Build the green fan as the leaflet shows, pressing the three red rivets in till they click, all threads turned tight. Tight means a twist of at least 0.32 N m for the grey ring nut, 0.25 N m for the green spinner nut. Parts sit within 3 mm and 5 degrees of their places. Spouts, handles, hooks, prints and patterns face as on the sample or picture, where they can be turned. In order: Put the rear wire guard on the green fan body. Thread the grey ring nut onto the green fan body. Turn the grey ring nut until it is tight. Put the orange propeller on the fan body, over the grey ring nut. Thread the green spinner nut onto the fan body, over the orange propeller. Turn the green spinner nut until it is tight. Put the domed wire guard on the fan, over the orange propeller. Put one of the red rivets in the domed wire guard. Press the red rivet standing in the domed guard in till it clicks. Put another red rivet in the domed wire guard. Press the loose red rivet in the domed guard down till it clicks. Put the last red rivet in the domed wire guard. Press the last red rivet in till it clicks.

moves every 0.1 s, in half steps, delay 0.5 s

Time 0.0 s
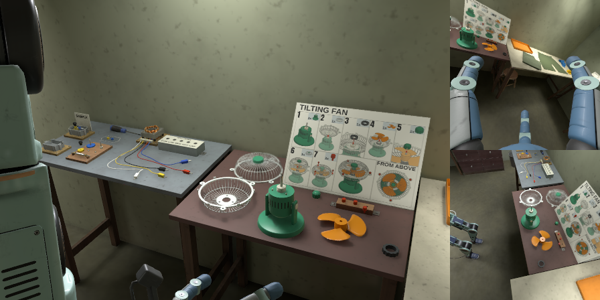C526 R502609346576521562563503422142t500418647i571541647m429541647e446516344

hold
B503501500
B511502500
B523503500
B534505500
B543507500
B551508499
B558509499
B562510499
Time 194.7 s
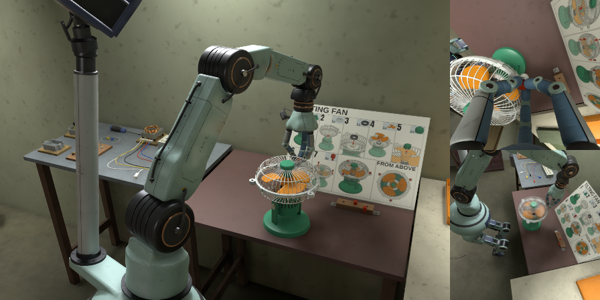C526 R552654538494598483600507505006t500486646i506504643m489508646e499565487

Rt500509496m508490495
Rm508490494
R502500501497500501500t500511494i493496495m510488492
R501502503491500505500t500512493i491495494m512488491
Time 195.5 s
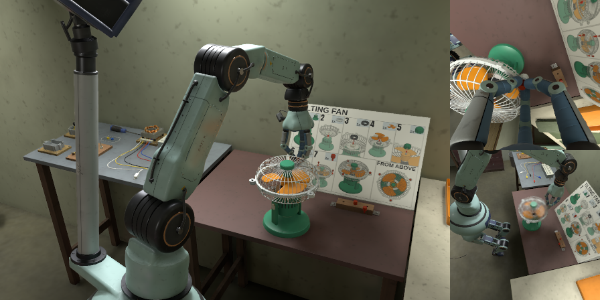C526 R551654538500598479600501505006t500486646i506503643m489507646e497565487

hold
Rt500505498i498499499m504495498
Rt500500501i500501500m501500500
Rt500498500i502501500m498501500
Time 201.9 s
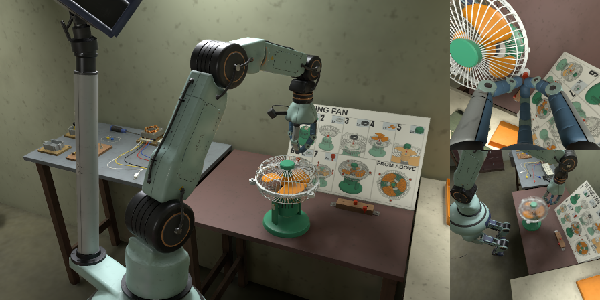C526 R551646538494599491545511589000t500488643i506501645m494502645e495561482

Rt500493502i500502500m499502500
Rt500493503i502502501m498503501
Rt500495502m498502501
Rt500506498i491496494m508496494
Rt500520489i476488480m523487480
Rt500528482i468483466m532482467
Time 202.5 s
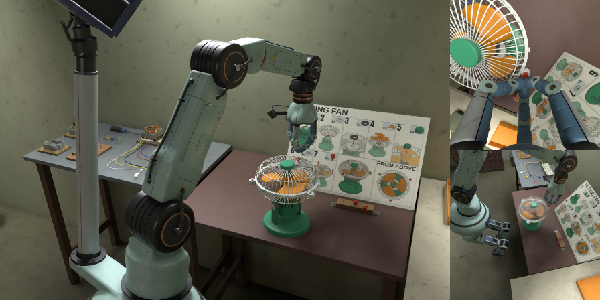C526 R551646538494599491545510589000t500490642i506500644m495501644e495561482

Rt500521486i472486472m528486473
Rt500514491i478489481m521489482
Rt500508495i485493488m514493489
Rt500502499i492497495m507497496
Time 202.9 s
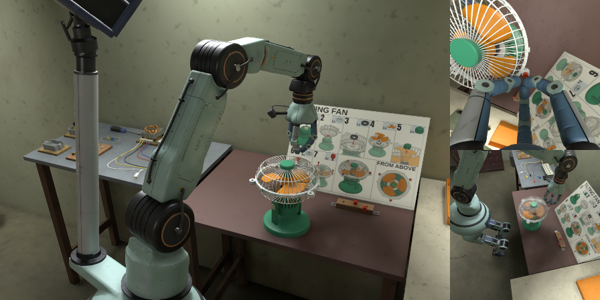C526 R551646538494599491545510589004t500485644i507501644m493502644e495561482

Rt500496501i500501500m499501501
Rt500494503i504503503m496503503
Rt500495502m496503502
Rt500502499i496498497m504498497
Rt500517491i479489483m520489484
Rt500527482i468483468m532483469
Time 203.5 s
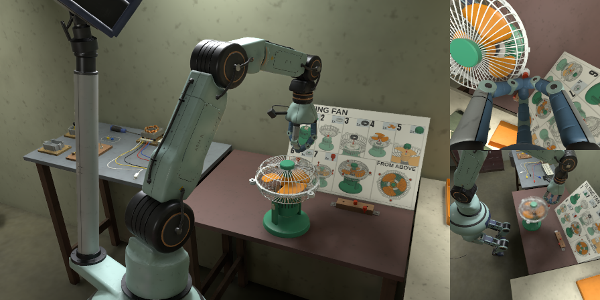C526 R551646538494599491545510589000t500489642i506499642m495500642e495561482

Rt500522486i472486473m528486474
Rt500515491i478489482m521490483
Rt500509495i485493489m514493490
Rt500503498i492497495m506497496
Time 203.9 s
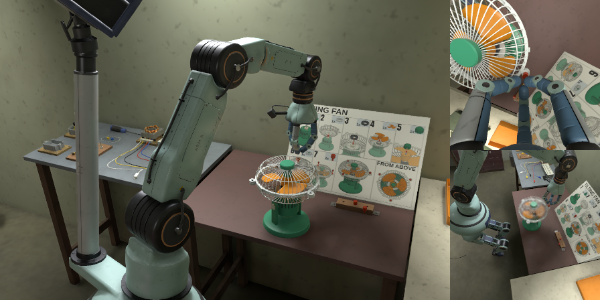C526 R551646538494599491545510589007t500484644i509502645m491502644e495561482

Rt500496501i500501501m499501501
Rt500494502i504503503m495503503
hold
Rt500503499i496498497m503499498
Rt500517491i480489483m520489484
Rt500528482i468483468m532483469
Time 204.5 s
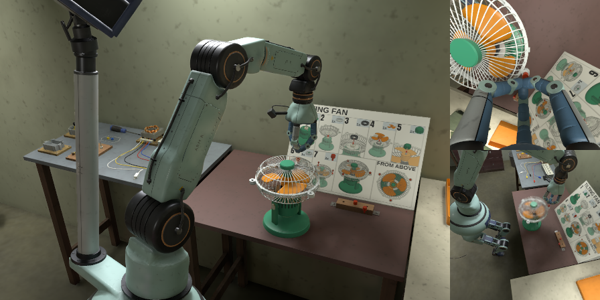C526 R551646538494599491545510589000t500489642i506499642m495499641e495561482

Rt500522486i472486474m528486474
Rt500516491i479490483m521490483
Rt500509495i485493490m514493490
Rt500503498i493497496m507497496
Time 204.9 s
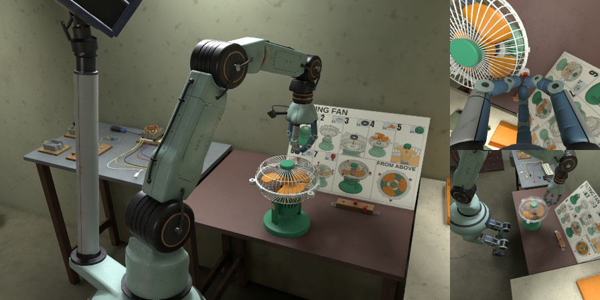C526 R551646538494599491545510589006t500484644i508501644m491501643e495561482

Rt500497501i501501501m499501501
Rt500494502i504503503m495503503
hold
Rt500501500i499500500m501500500
Rt500515493i482491487m518491487
Rt500526484i469484471m531484472
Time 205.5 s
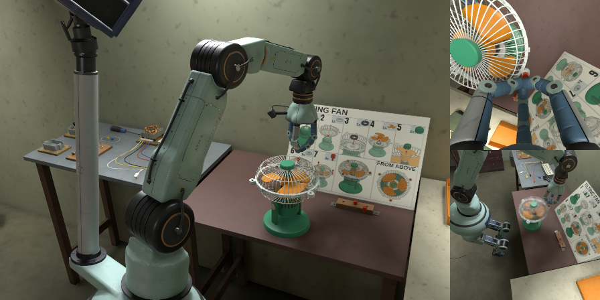C526 R551646538494599491545510589000t500488643i506499642m495499641e495561482

Rt500525483i470484469m530484470
Rt500518489i477488479m523488480
Rt500511493i483492487m516492488
Rt500505497i490496494m509496494
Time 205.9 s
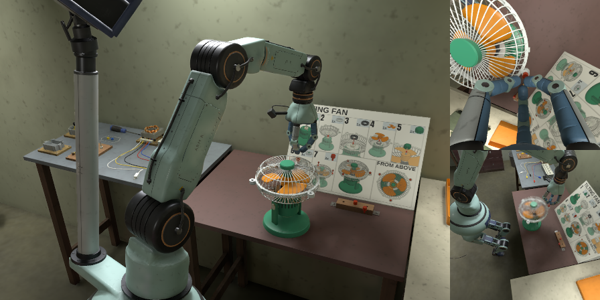C526 R551646538494599491545510589007t500484644i509501644m491501644e495561482

Rt500499500i498500499m501500500
Rt500495502i504503503m495503503
R498502499t500495502m496503503
R498510499497500501500t500498501i501501501m499502501
R498518499496500503500t500513493i484492488m516492488
R498520499t500525485i470485473m530485473
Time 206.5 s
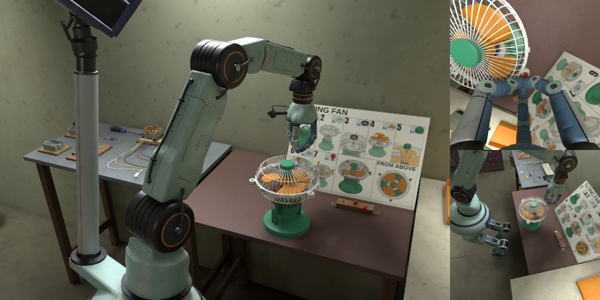C526 R551646538494599491545510589000t500488643i506498642m494499641e495561482

R498516499t500526483i470484469m530484470
R500512500t500518489i477488479m523488480
R500510500t500511493i483492487m516492488
R501510498t500505497i490496494m509496494
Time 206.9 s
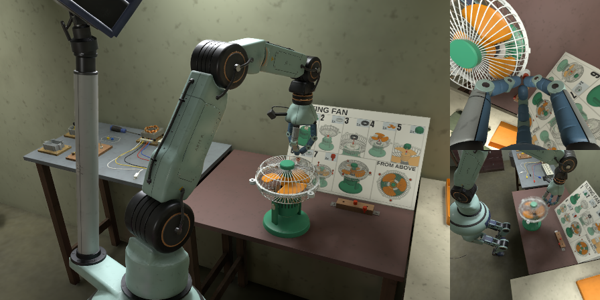C526 R551648537494599490545512588006t500484644i508500644m491501644e496561482

R501510498t500499500i498500499m501500500
R500508500t500494502i504503503m495503503
hold
Ri504503503
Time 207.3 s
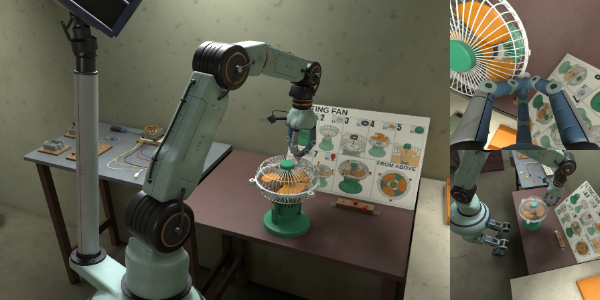C526 R551651537493599490545512588000t500489642i505498641m495498641e496562483

Rt500503499i495497497m505497497
Rt500515491i481490484m519490484
Rt500524483i472484470m528484470
Rt500519487i477487477m523488477
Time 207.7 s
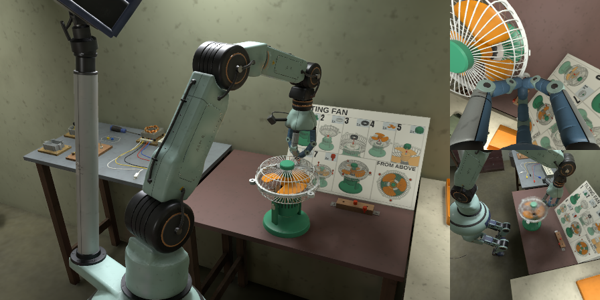C526 R551652537493599490545512588002t500487643i506499642m493499642e497562483

Rt500513492i483492486m517492486
Rt500507496i489496494m510496494
Rt500500499i496501500m503500500
Rt500494503i504505505m496504505
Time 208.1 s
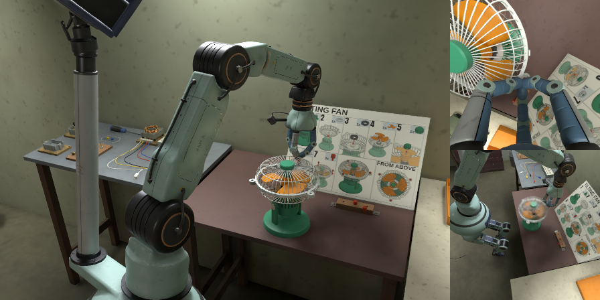C526 R551652537493599490545512588000t500488642i505498640m494498640e497562484

Rt500493503i505505505m495504505
Rm496504504
Rt500500499i497500499m503500499
Rt500512493i484492487m516492487
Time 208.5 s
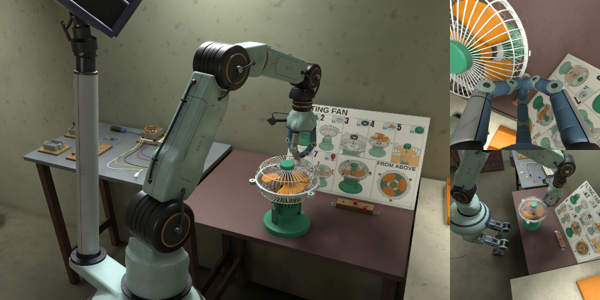C526 R551652537493599490545512588000t500488642i505497640m494498640e497562484

Rt500522484i473486472m527486472
Rt500520486i475487474m525487474
Rt500514491i481491484m519491484
Rt500507496i487496492m513495492
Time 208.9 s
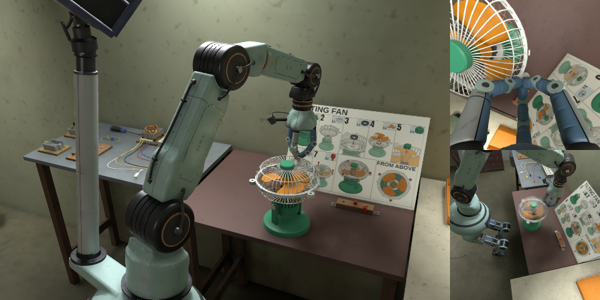C526 R551652538493599490545512588002t500486643i507499642m493499642e497562484

Rt500502500i493500498m506499498
Rt500496502i500504503m499503503
Rt500493504i504505505m495505505
Rt500493503i504505504
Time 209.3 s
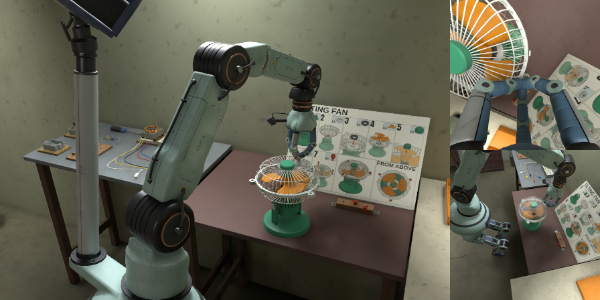C526 R551653537493599490545512588000t500488641i505497639m495497639e497562484

Rt500498501i499502501m501501501
Rt500511494i485493488m515492488
Rt500523485i474486473m526486473
R501508498
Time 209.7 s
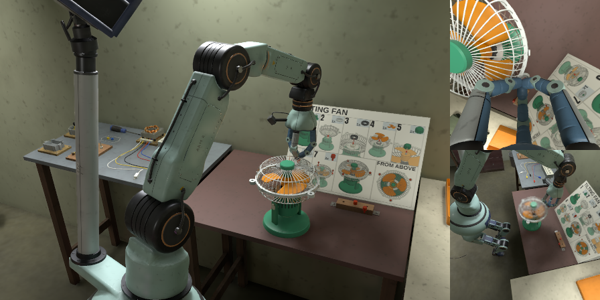C526 R551652537493599490545512588002t500486642i506498641m494498641e497562484

Rt500515491i481491484m519491484
Rt500509495i487495491m513495491
Rt500503499i494498498m507499498
Rt500496502i501502503m499503503
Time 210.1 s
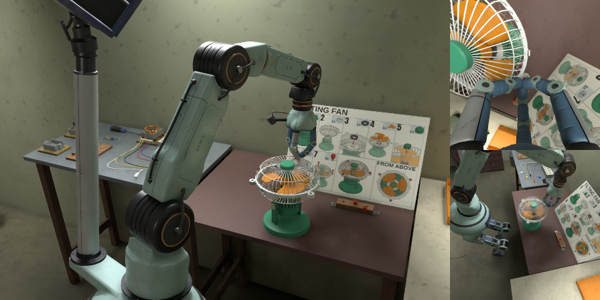C526 R551652537493599490545512588000t500488641i505498640m494498640e497562484

Rt500493503i505504505m495505505
hold
hold
Rt500506498i491496495m509497495
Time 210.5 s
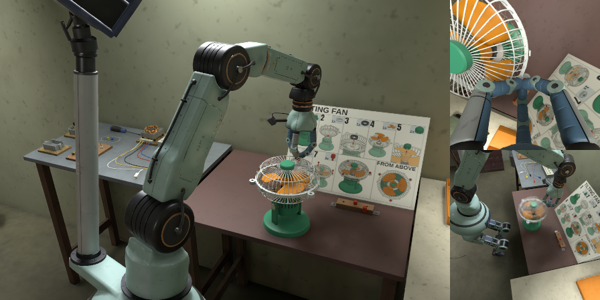C526 R551652537493599490545512588000t500488641i505498639m494497639e497562484

Rt500518490i479489481m521489481
Rt500526483i472485470m528485470
Rt500519488i478488479m523489479
Rt500513493i484492488m516493488
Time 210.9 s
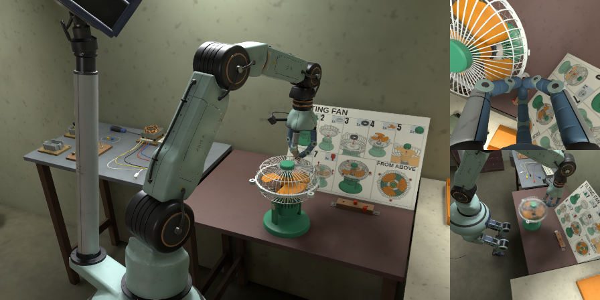C526 R551652538493599490545512588003t500486643i507499642m493499641e497562484

Rt500506497i490496495m510497495
Rt500501500i497500500m503501500
Rt500494503i505504505m496505505
hold
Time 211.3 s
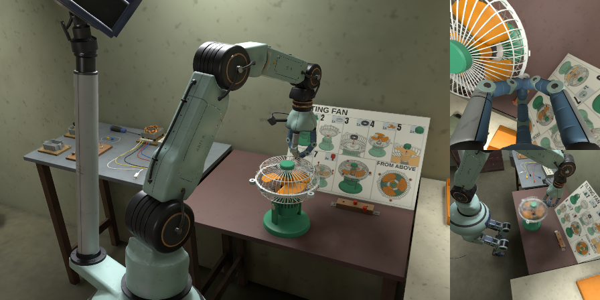C526 R551653537493599490545512588000t500489642i505498639m494497639e497562484

Rt500495502m496504504
Rt500503498i494498497m506498497
Rt500516491i481490484m519490484
Rt500526483i471485470m528485470
Rt500522486i475487475m525487475
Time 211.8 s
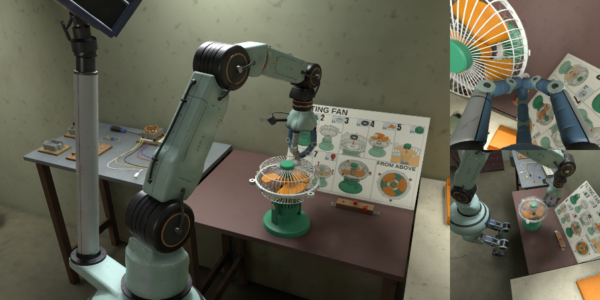C526 R551652537493599490545512588002t500487643i506499641m493499641e497562484

Rt500515490i481491484m519491484
Rt500519487i476488479m524489479
R500498500t500523484i471486474m528486474
R500490500i470486474m529486474
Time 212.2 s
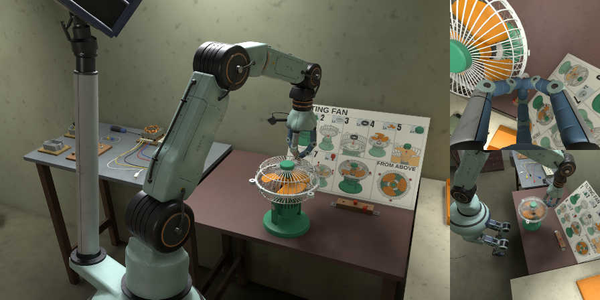C526 R551652537493599490545512588000t500488642i506499641m494499641e497562484

R500482500i469486473m530486473
R500478500t500524484i469486472m531486473
R500482500i468486471
Rm532486472
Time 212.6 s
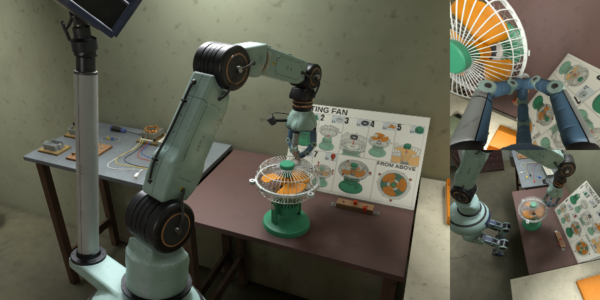C526 R551652537493599490545512588000t500489642i505498640m495498640e497562484

hold
Rt500519488i473488478m527489479
Rt500514492i479492485m520492486
Rt500508496i486495492m513496492
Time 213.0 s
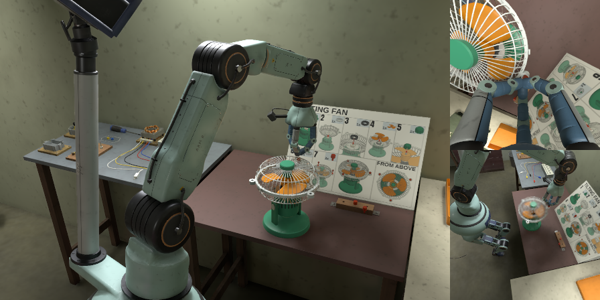C526 R551649537493599490545512588000t500489642i505498641m495498641e496562483

Rt500501499i494500498m505500498
Rt500496502i501503502m498504502
Rt500497501i501503501
hold
Rt500512494i485492489m515492489
Rt500524485i473485474m528485474
Rt500527481i469483466m531483466
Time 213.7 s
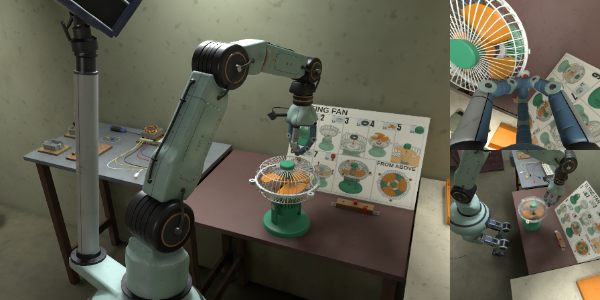C526 R551648537493599490545512588001t500487644i506498643m494499643e496562483

Rt500519488i475487477m524487477
Rt500512492i482491485m517491485
Rt500506496i490495492m510495492
Rt500500499i497499498m503499498
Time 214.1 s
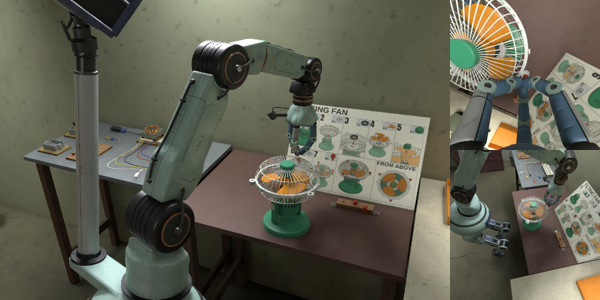C526 R551648537493599490545512588000t500488643i505499643m494499643e496562483

Rt500495502i504503502m496503502
Rt500495502
Ri503502502m497502502
Rt500512494i485492490m515493490
Rt500524486i471485475m529485476
Rt500527482i468483468m532483469
Rt500519488i476488478m524488479
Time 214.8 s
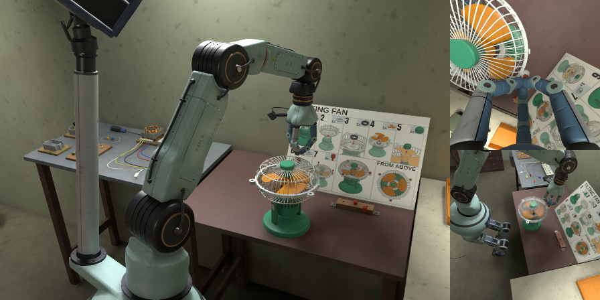C526 R551648537493599490545512588002t500487643i506499643m493499642e496562483

Rt500512493i482491486m517492487
Rt500506496i489495492m510495493
Rt500500499i497499499m502500499
Rt500495502i504503503m496503503
